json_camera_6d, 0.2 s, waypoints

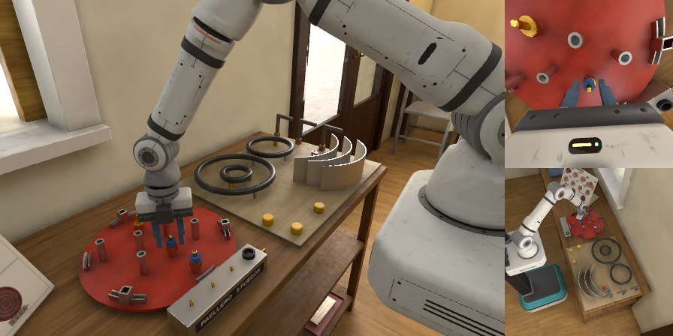R -184 162 716, 0 89 46, 98 -10 19, 37. Base. Camera 535, 0 -89 -46
{"arm": {"position": [-0.184, 0.162, 0.716], "rotation": [-0.216, -0.450, 0.866, 0.976, -0.098, 0.193], "gripper": 0.037}, "base": [0.000, 0.000, 0.000]}

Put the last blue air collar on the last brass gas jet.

{"arm": {"position": [-0.184, 0.146, 0.709], "rotation": [-0.216, -0.451, 0.866, 0.976, -0.098, 0.193], "gripper": 0.037}, "base": [0.000, 0.000, 0.000]}
